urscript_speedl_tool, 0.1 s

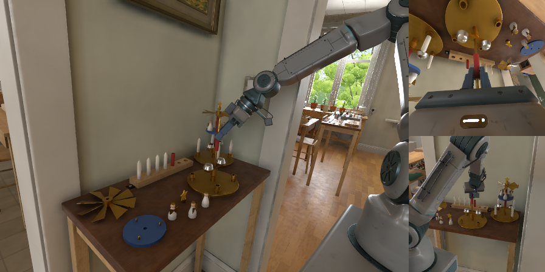R 68 184 670, -57 82 8, -13 0 -99, 13. Base. Camera 369, 3 27 96, 100 -9 0

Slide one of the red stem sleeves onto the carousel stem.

speedl(in_tool([0.093, 0.003, 0.139, 0.00, 0.00, 0.00]), a=5)
rq_move(255)
set_base([0.000, 0.000, 0.00])
